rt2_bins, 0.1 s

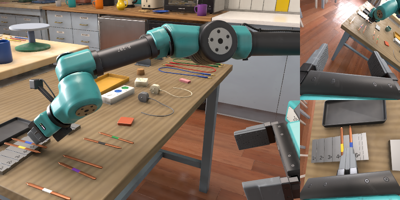R 932 21 838, 71 -22 -67, -34 -94 -5, 0. L 493 301 944, 91 -22 -36, -14 -96 25, 94. Camera 659 683 1214, -3 -92 -39, -100 3 1

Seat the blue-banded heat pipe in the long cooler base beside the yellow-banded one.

0 130 127 127 125 129 135 254 128 128 128 128 128 128 0
